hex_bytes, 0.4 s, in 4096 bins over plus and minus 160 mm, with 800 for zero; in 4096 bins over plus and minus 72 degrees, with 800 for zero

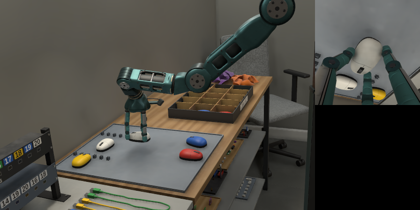R -119 613 1469, -4 100 -8, -41 -9 -91, 64, tips 0 -37 161, 36 21 164, -37 22 164. Base. Camera 701, -2 32 95, 100 7 0

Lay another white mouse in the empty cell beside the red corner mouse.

91052E72D82480F81CAB2800800800800800800800800800800800800
